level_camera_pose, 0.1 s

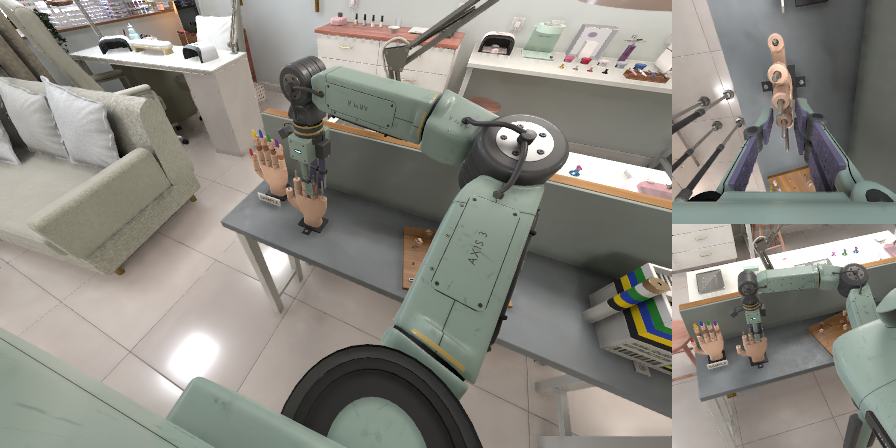R -59 409 493, 0 100 0, 55 0 83, 27. Base. Camera 567, 0 75 66, 100 0 0
R485602373500600500555500583027 B500500500

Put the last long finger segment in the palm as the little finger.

R486595373
